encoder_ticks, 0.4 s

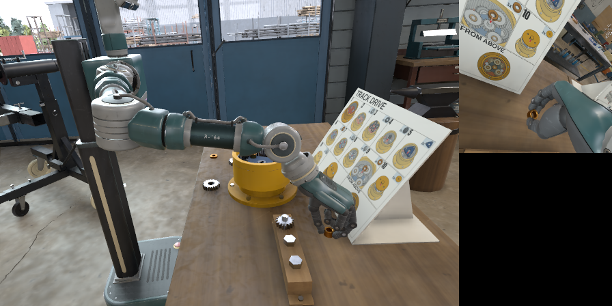R joints 71 78 -79 66 77 -47 18, 553 -619 62, -1 -2 -100, 91 -42 0, 12, tips 15 33 124, 24 59 125, 7 60 126, -10 40 61, -21 40 55. Torso joints 629. Base. Camera 305 -1056 453, 10 91 -40, 99 -13 -6
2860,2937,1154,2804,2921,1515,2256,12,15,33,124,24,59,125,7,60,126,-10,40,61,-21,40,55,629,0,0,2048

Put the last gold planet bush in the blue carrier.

2905,3019,1191,3069,2787,1352,2494,0,16,47,119,23,54,123,6,51,122,-10,40,58,-21,40,52,629,0,0,2048
